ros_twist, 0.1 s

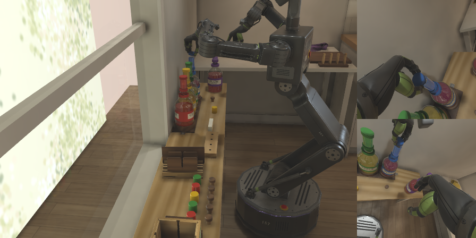R 351 -96 332, -2 1 -100, 98 -18 -2, 57, tips 15 11 125, 23 83 125, 6 83 126, -10 40 66, -22 40 59. L 577 27 318, 19 -7 -98, -92 34 -20, 35, tips 15 -19 124, 24 -68 126, 7 -69 125, -10 -43 56, -22 -42 51. Base. Camera -291 1777 825, 44 -79 -44, -88 -47 -4

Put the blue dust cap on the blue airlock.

right_twist: {linear: {x: 0.000, y: 0.000, z: 0.000}, angular: {x: 0.00, y: 0.00, z: 0.00}}
right_gripper: {position: 0.056}
right_thumb: {thumb_x: 0.000, thumb_y: 0.000, thumb_z: 0.000}
right_index: {index_x: 0.000, index_y: 0.000, index_z: 0.000}
right_middle: {middle_x: 0.000, middle_y: 0.000, middle_z: 0.000}
right_ring: {ring_x: 0.000, ring_y: 0.000, ring_z: 0.000}
right_little: {little_x: 0.000, little_y: 0.000, little_z: 0.000}
left_twist: {linear: {x: -0.002, y: 0.014, z: -0.011}, angular: {x: 0.00, y: 0.00, z: 0.00}}
left_gripper: {position: 0.020}
left_thumb: {thumb_x: 0.000, thumb_y: 0.000, thumb_z: 0.000}
left_index: {index_x: 0.000, index_y: 0.000, index_z: 0.000}
left_middle: {middle_x: 0.000, middle_y: 0.000, middle_z: 0.000}
left_ring: {ring_x: 0.000, ring_y: 0.000, ring_z: 0.000}
left_little: {little_x: 0.000, little_y: 0.000, little_z: 0.000}
cmd_vel: {linear: {x: 0.000, y: 0.000}, angular: {z: 0.00}}
